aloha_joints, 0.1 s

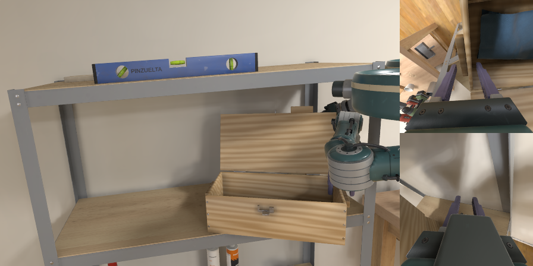R joints 65 60 -57 119 -152 69 -82, 505 -251 235, 91 -6 -40, -29 -79 -54, 29. L joints 79 29 -76 115 80 -86 13, 311 21 103, 10 -26 -96, 94 34 1, 48. Torso joints 727. Camera 121 933 510, 59 -77 -23, -80 -60 -7
[1.379, 0.506, -1.330, 2.002, 1.400, -1.503, 0.236, 0.59, 1.140, 1.054, -1.001, 2.074, -2.652, 1.197, -1.439, 0.36, 0.727]

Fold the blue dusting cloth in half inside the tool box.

[1.360, 0.515, -1.331, 2.016, 1.374, -1.475, 0.242, 0.59, 1.140, 1.054, -1.002, 2.074, -2.653, 1.197, -1.439, 0.36, 0.727]
